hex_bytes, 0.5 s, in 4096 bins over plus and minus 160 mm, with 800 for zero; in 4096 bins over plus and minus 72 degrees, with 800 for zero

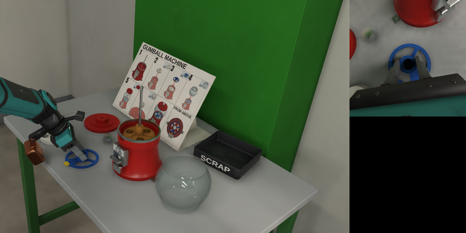R -243 753 1056, 52 84 18, 32 0 -95, 38. Camera 776, 5 48 87, 100 -9 0

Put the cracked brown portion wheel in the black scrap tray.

8388007B6800800800703
